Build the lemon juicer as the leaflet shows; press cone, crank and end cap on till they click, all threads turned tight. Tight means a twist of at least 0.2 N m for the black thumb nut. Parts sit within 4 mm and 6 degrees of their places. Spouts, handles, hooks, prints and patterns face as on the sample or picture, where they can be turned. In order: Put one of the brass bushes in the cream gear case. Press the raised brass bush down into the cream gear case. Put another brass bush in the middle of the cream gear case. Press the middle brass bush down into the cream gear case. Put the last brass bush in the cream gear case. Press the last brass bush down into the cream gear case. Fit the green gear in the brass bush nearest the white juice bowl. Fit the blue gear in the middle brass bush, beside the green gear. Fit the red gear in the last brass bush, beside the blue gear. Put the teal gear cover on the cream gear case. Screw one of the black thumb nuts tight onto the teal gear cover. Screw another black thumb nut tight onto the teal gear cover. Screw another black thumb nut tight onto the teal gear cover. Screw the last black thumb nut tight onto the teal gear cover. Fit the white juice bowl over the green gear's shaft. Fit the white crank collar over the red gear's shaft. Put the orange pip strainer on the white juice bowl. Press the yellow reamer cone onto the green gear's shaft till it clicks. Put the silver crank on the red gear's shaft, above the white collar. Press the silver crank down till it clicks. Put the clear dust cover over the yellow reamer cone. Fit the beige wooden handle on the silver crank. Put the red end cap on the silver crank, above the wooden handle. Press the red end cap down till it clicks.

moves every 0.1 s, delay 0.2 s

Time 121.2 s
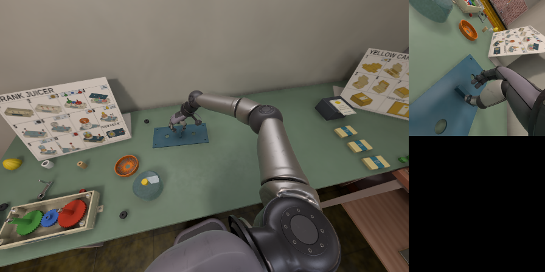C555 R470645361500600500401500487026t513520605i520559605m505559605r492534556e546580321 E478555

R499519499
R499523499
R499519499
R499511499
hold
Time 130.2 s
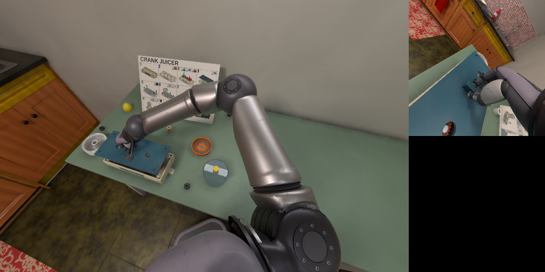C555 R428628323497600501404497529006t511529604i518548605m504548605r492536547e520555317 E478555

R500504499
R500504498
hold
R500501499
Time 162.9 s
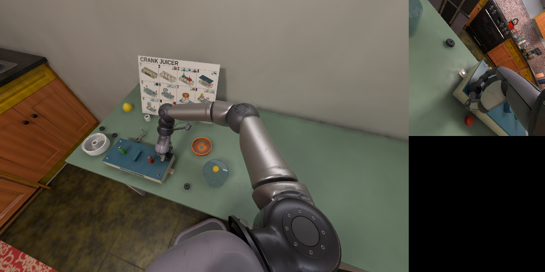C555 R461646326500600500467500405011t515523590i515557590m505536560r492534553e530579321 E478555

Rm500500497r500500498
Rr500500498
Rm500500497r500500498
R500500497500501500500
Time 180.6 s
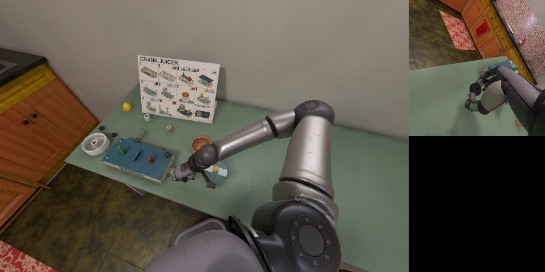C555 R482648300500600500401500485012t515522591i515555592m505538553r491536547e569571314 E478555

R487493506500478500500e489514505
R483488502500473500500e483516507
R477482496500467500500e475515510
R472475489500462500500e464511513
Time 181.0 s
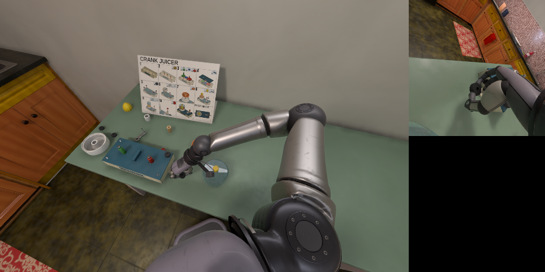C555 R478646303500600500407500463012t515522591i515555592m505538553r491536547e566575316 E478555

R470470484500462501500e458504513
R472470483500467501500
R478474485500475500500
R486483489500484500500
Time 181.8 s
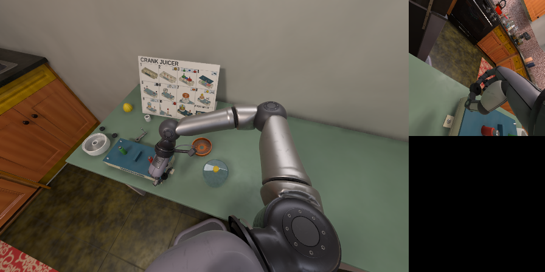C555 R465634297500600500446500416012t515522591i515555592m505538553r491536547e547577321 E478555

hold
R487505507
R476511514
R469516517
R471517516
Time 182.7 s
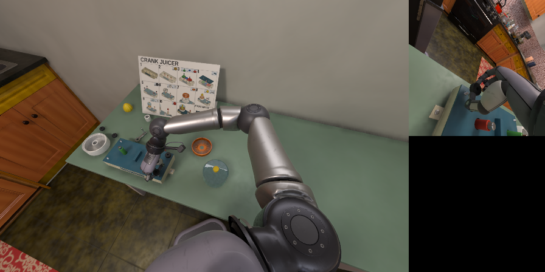C555 R454639303500600500446500416012t515522591i515555592m505538553r491536547e536580321 E478555

hold
hold
R500502499
R500503499
R500505499
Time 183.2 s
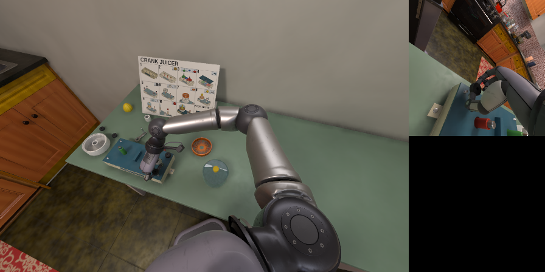C555 R454640303500600500446500416012t515522591i515555592m505538553r491536547e536580321 E478555

R500505499
R500506498
R500506498
R500506499
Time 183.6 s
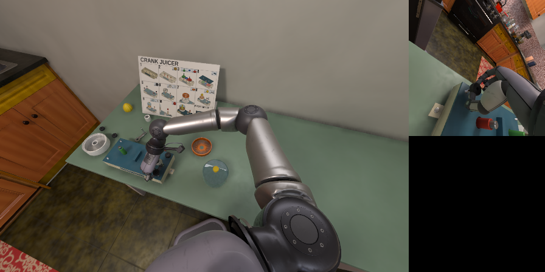C555 R454642303500600500446500416012t515522591i515555592m505538553r491536547e536581321 E478555

R500505499
R500505499
R500505499
R500505499
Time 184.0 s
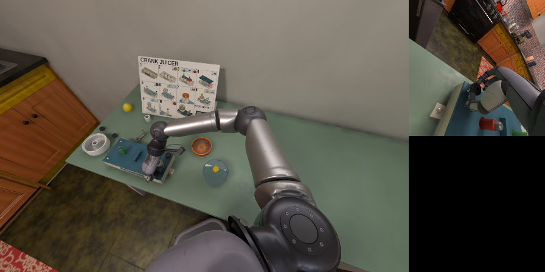C555 R454644303500600500446500416012t515522591i515555592m505538553r491536547e536582321 E478555

R500505499
hold
R500502499
hold
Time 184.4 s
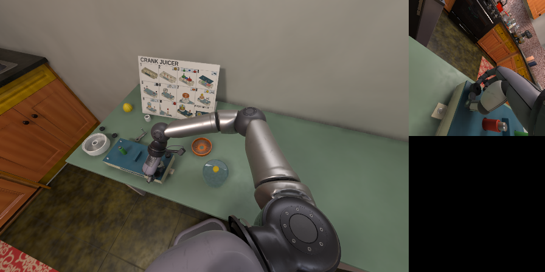C555 R454645303500600500446500416012t514522591i515555592m505538553r491536547e536583321 E478555

R499500499
hold
hold
R500500499
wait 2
Rt500506498i501492496
Rt500502499i500496498
Rt500499500i500501500
Rt500498500i500502500
Rt500496500i500503500
Ri500503500
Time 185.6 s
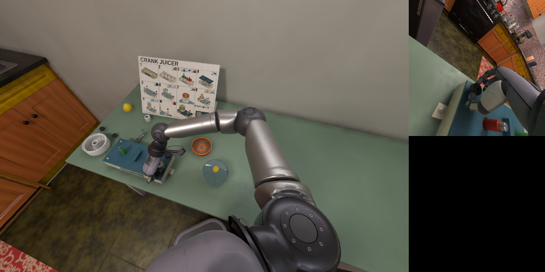C555 R454645303500600500446500416014t514521591i514557592m505538553r491536547e536583321 E478555

hold
Ri500502500m500499504r500499504
R499499500t500501500m500500505
R488499499m500500505r500499504
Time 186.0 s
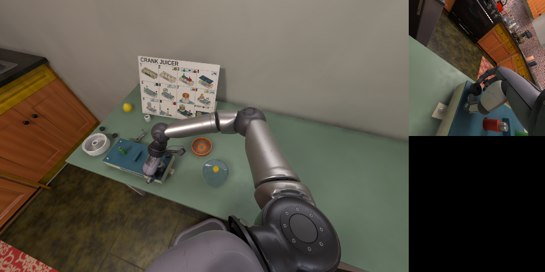C555 R454646303500600500446500416019t514518591i514560592m505537554r491536548e536583321 E478555

R477499497m500500505r500499504
R489499488m500499504r501499504
R515500477
R534500486m500500501
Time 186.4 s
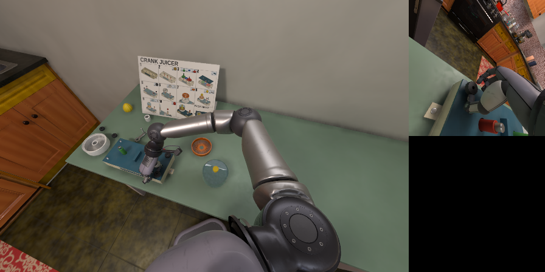C555 R450645302500600500446500416019t513517591i514561592m505537561r491534553e531583320 E478555

R537500502r500500501e533500500
R512499518t507504498e509506499
R480499531
R462500517t500500499
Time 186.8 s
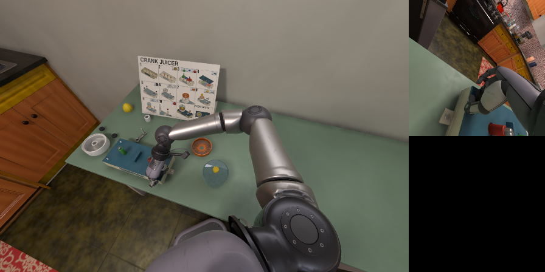C555 R458645304500600500446500416018t514519590i514561592m505537562r492534555e539582322 E478555

R461500497t499500500i499497499
R489501475i499494498
R521500465i500498500m500500501
R539499481e535495502
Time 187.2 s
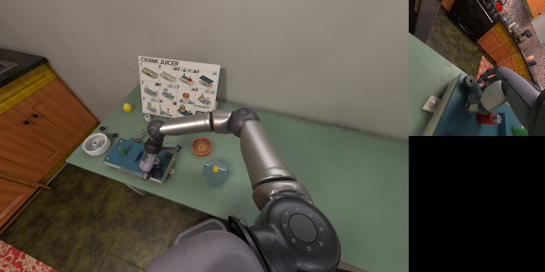C555 R449646303500600500446500416017t514519590i514560591m505537562r492534555e531583320 E478555

R539499503t507501500i500501500e534500500
R513500518t512503499e510506499
R480499531500500500500
R461501516t501500500
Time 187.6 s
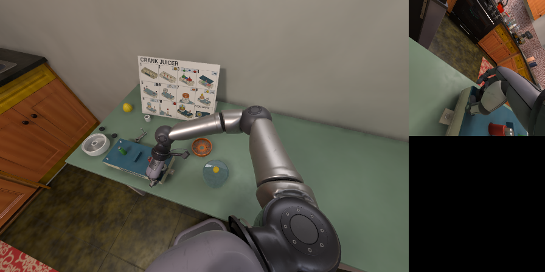C555 R459645303500600500446500416018t514518591i514560591m505537563r492534555e540582321 E478555

R460501498t499500500
R489502476i499494499
R521499466i500498500
R539498481e537495502
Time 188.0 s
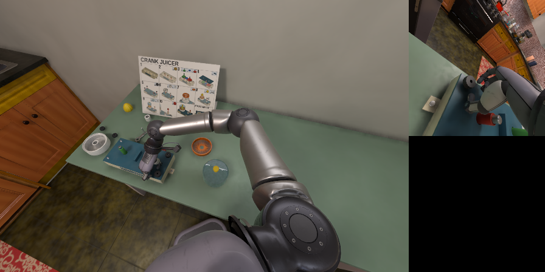C555 R450646302500600500446500416018t513518590i514560591m505537563r492534555e531583320 E478555

R538499502e534500500
R511499519t508504498e509505499
R478499532t502501499
R461501517
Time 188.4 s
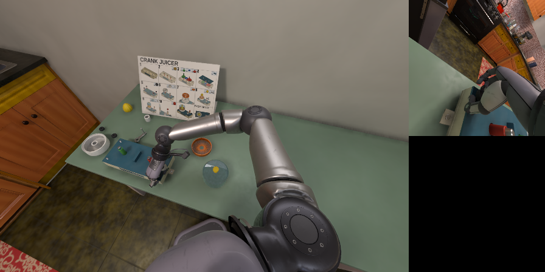C555 R459646303499600500446500416017t514518590i514560591m505537563r492534555e540582321 E478555

R460500498
R489502476t499500501i499495499
R521500466i499499500
R538498481e536496502
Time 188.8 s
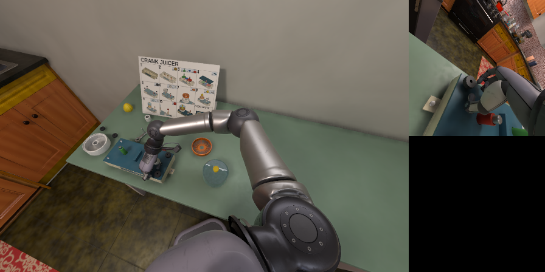C555 R450646303500600499446500416017t514519590i514560591m505537563r492534555e531583320 E478555

R538499502e535501500
R511499519t508504498
R479499532t502501499
R461501517
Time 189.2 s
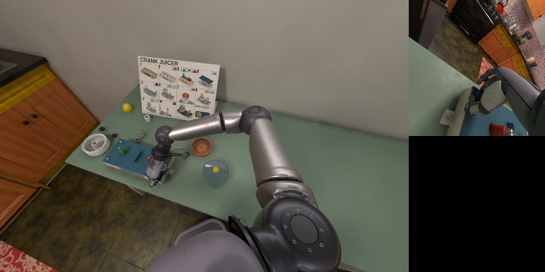C555 R459646303499600500446500416018t514518591i514560592m505537563r492534555e540582321 E478555

R460500498i499499500
R488502476i500495499
R521499466i500499500e522495502
R538498481e536496502
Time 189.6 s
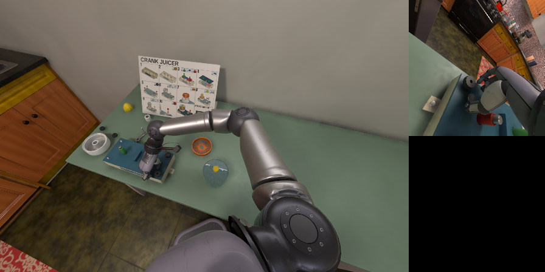C555 R450646303500600500446500416018t514518590i514561592m505537563r492534555e531582320 E478555

R538499502e535500500
R511499519t508504499e509504499
R479499532t502501500
R461501517
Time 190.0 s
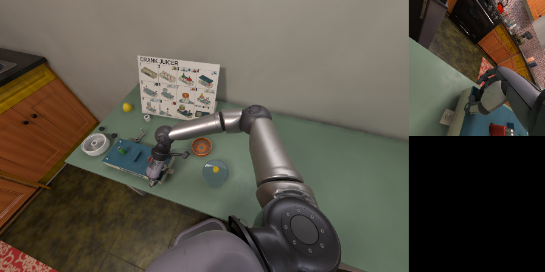C555 R459645303499600500446500416018t514518591i514560592m505537563r492534555e539581321 E478555

R461501498
R489502476i500495499
R521500466i500499499
R538498481e536495502
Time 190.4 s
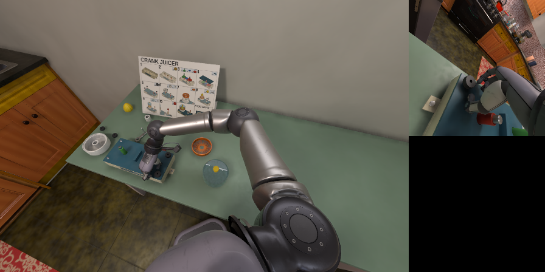C555 R450646302500600500446500416018t513518591i514560592m505537563r492534555e531582320 E478555

R538499502t504503499e535501500
R510499520t506505498
R478499532t502502499
R461501517
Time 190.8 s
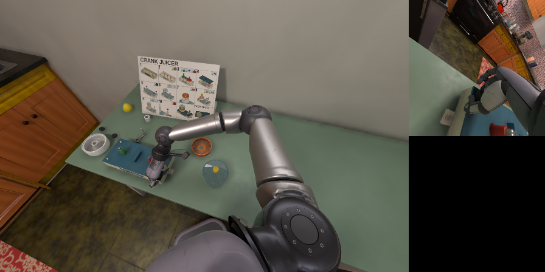C555 R459646303499600500446500416017t514519591i514560591m505537563r492534555e539581321 E478555

R461500498t500499500
R489502476t499499500i499495500
R521499465i500499500e522494502
R538498481e536495502
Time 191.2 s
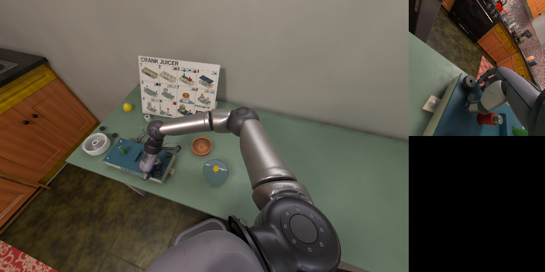C555 R450646302500600500446500416018t513518590i514560592m505537563r492534555e531582320 E478555

R538499502e534500500
R511499519t509504498e509504499
R479499531t503501499
R461501517t501500500
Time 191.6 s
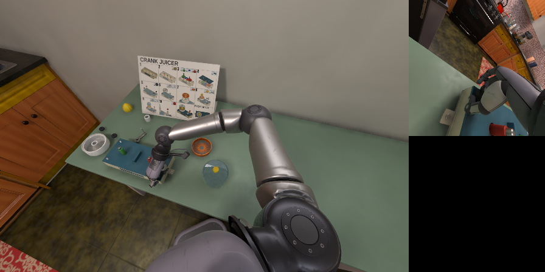C555 R459646303500600500446500416018t514518590i514560591m505537563r492534555e539581321 E478555

R461501498t499500500
R489502476i500495499
R521499466i500499500
R538498481e537496502
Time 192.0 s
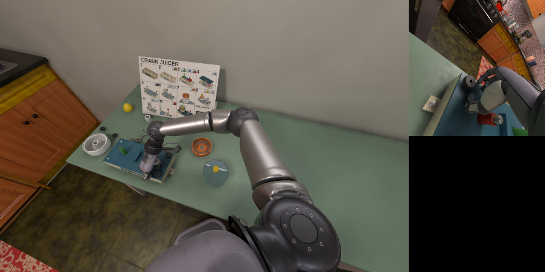C555 R450647303500600499446500416018t514519590i514561591m505537563r492534555e531582320 E478555

R538499502t506501500
R511499519t509503499
R479499532t503501500
R461501516t500501500
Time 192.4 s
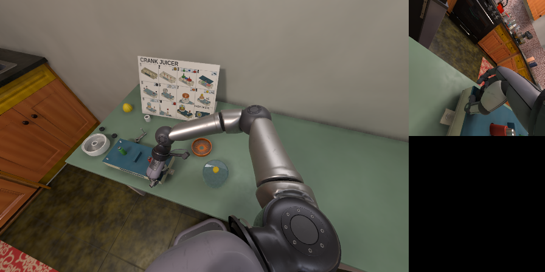C555 R459646303499600500446500416018t514518591i514560591m505537563r492534555e539581321 E478555

R461501497t499500500
R489502475i500495499e493499500
R522499466e522495502
R538498482e535496502
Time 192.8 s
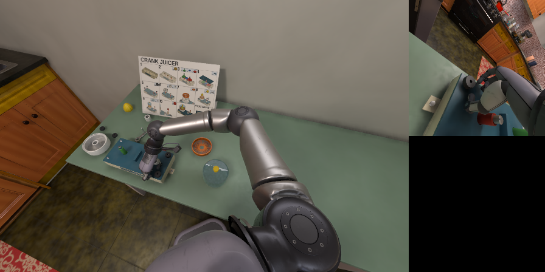C555 R450646302500600500446500416018t513518591i514560591m505537563r492534555e531581320 E478555

R538499502e534500500
R513499517t507505498
R485499527t502502499i500501500
R477500516
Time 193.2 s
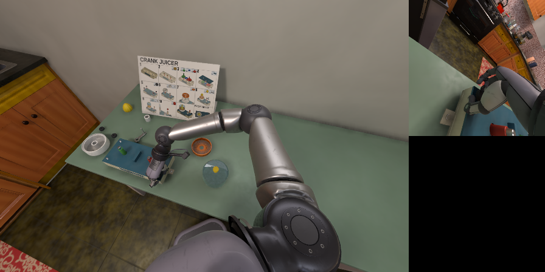C555 R458646304500600500446500416017t514519590i514560591m505537563r492534555e539581322 E478555

R484500502
R495502494t499499500i499495499
R500501491i499495500
hold
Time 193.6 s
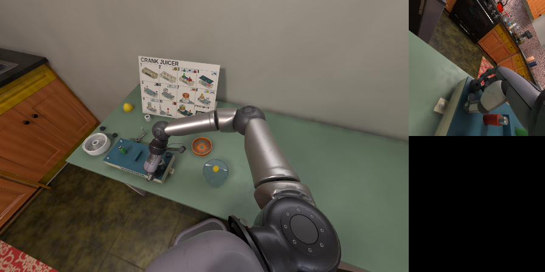C555 R455646304500600500446500416018t514519590i514562591m505537563r492534555e536581321 E478555

hold
Ri500500499
Ri500501500
hold
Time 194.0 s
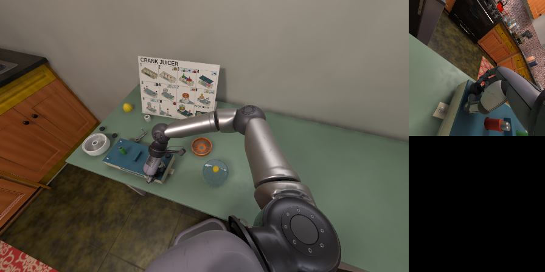C555 R454647303500600500446500416017t514518590i514559592m505537563r492534555e535581321 E478555

Ri500501500
hold
hold
R500499498
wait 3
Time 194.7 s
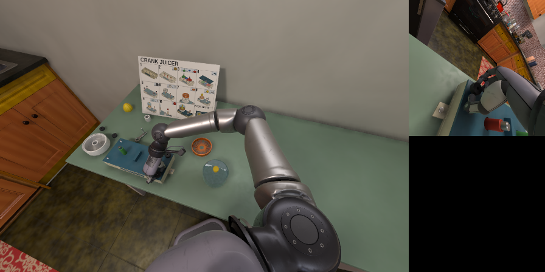C555 R454646303500600500446500416018t514518590i514560591m505537563r492534555e535581321 E478555

R499499499
R496499499
R485499499
R477499496
R494499485
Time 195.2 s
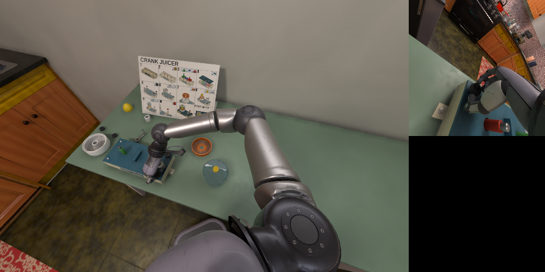C555 R453646303500600500446500416018t514518590i514560591m505537563r492534555e534581321 E478555

R520499477t500501500e520498501
R536500488t502502500
R535500505
R506499522t509504498
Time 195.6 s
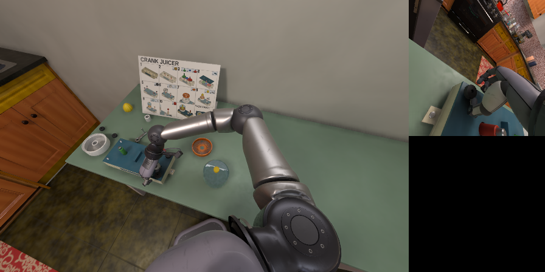C555 R456646299500600500446500416020t507516592i514560591m505537563r492534555e537580320 E478555

R475499530t502501499
R460501512
R464501493t499500500e471503498
R496501472i500496499e500501500
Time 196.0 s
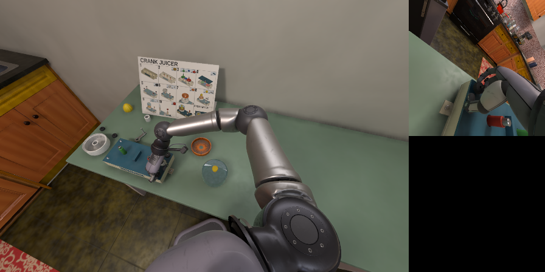C555 R452646307500600500446500416019t515519590i514563592m505537563r492534555e532581322 E478555

R526499467i500499500
R540498486
R536499506t509501500
R508500520t513503499
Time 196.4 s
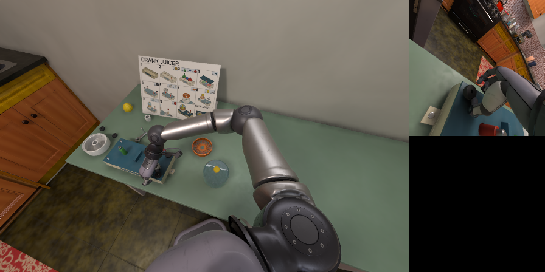C555 R456646299500600500446500416020t503516591i514560591m505537563r492534555e537580320 E478555

R475499529t504501499
R460501512t500501500
R461499495t499500500
R485500480e497499500
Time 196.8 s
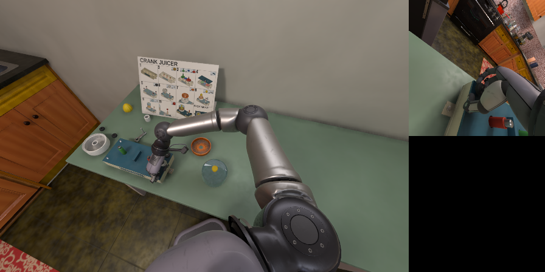C555 R453646306500600499447500415018t515519590i517562592m505537563r492534555e531581323 E478555

R521501470i499499500
R540498487
R539499505500499499500
R516500518499495499500t514500500
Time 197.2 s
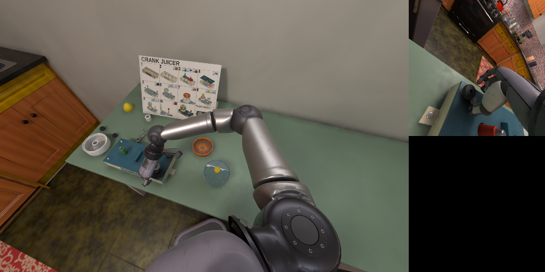C555 R455646299499600501446500416017t499519590i514560592m505537563r492534555e537580320 E478555

R487499524500492500500t508501499
R477500512500488500500t502500500
R484500500501488501500
R487500496501489501500t499500500i498501501
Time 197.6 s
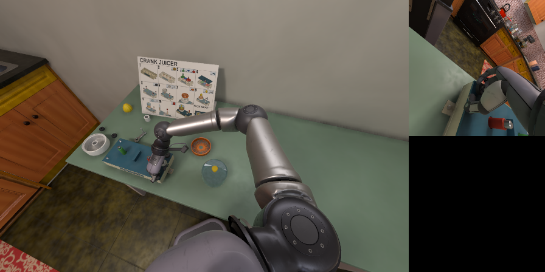C555 R455646305501600500456500410017t515519590i517560591m505537563r492534555e532581323 E478555

R489500496500489500500i497502501
hold
R496500498500496500500i498502500
Ri500500499
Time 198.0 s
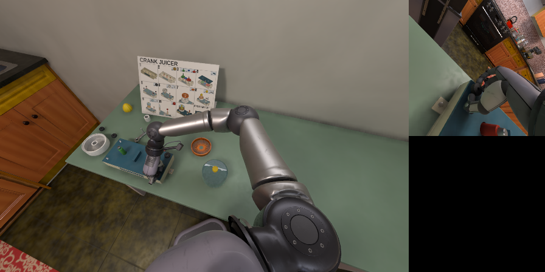C555 R454646303500600500467500406017t514519590i514561592m505537563r492534555e529581320 E478555

hold
Ri500499500
Rt500504500i500496500
Rt500505500i500495500
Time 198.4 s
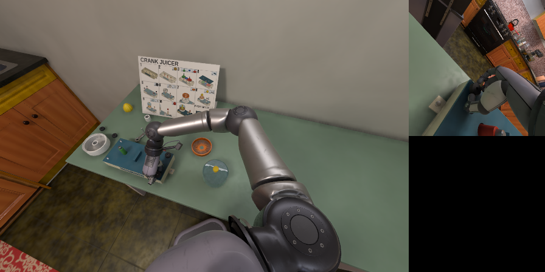C555 R454646303499600500468500405017t514519590i514561591m505537563r492534555e529581321 E478555

Ri500495500
Rt500498500i501495500
Rt501507497i502492496m500500499r500500499
Rt502517492i504484490m500500497r500500497
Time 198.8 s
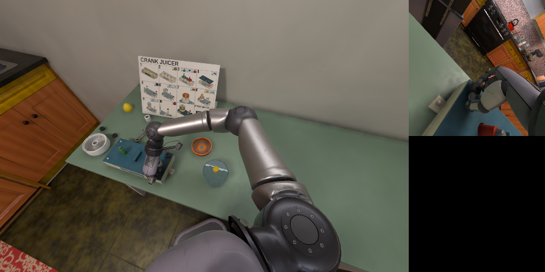C555 R454646303500600500468500405013t514521591i514556592m505537563r492534555e529581321 E478555

Rt503525487i505479485
Rm500500497
Rt503525486i500477485m500500497r500500498
Ri503476484r500500498
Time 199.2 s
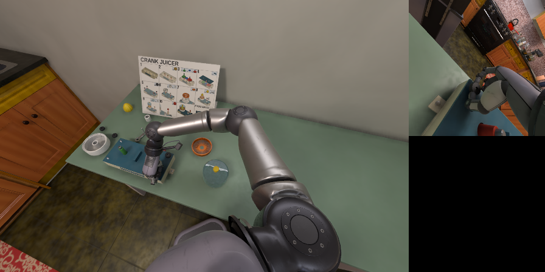C555 R454646303500600500468500405011t512522591i515556592m505537559r492534552e529581321 E478555

R497500500500501500500m500500497r500500498e500502500
R498500500500508500500e507504500
R498500499500516500500t506525485m500500497r500500498
R498500500500521500500
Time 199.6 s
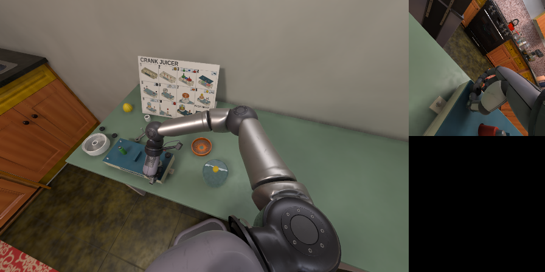C555 R454646303500600500466500406011t512523591i516556592m505537556r492534550e530581321 E478555

R498500500500523500500
R499500500500524500500m500501498r500501499
R499500500500524500500
R498500501500520500500
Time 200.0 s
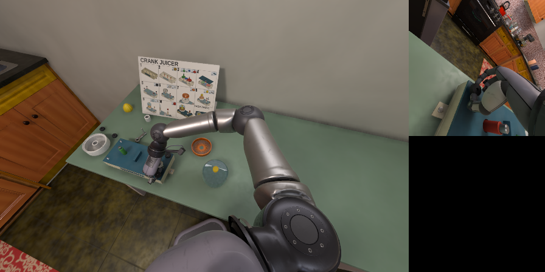C555 R454646303500600500444500417011t509523591i516555592m505537554r492534548e535581321 E478555

R498500501500514500500t511525484r500501499
R498500501500511500500
R498500501500510500500
R498500500500498500500
